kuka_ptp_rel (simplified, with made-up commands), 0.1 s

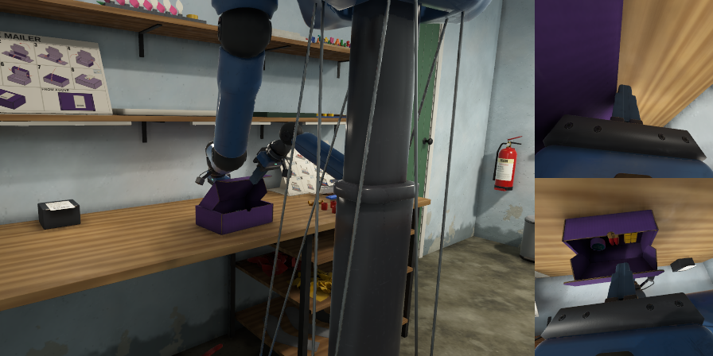R joints -34 -9 129 -9 -79 12, 445 -9 194, 63 24 -74, -35 94 0, 0. L joints -15 31 62 7 -73 -68, 663 27 74, 30 -20 -93, 95 16 27, 0. Torso joints 732. Base. Camera -677 590 424, 85 -49 -17, -50 -87 2

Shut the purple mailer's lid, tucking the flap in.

R: PTP_REL {A1 1.42, A2 0.51, A3 0.17, A4 1.71, A5 -0.61, A6 -2.51}
L: PTP_REL {A1 -0.13, A2 -0.23, A3 0.39, A4 -0.42, A5 -0.08, A6 1.16}
